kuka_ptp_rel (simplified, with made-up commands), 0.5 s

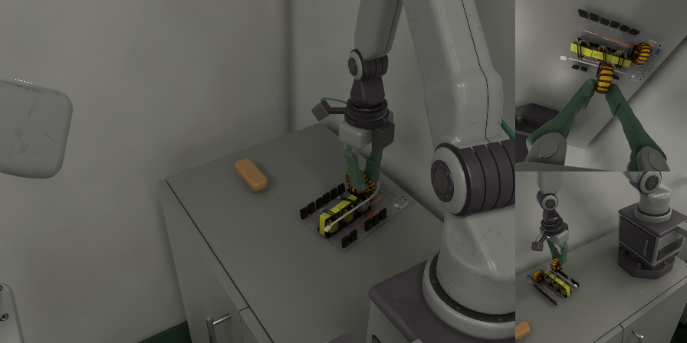R joints 15 39 125 -7 17 -22, 332 -96 124, -2 -3 -100, 23 -97 2, 18. Camera -257 387 721, 72 -34 -61, -47 -88 -6

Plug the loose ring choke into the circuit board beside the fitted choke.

PTP_REL {A1 11.03, A2 9.89, A3 -8.09, A4 -1.90, A5 0.16, A6 -7.11}
GRIP(0.0)
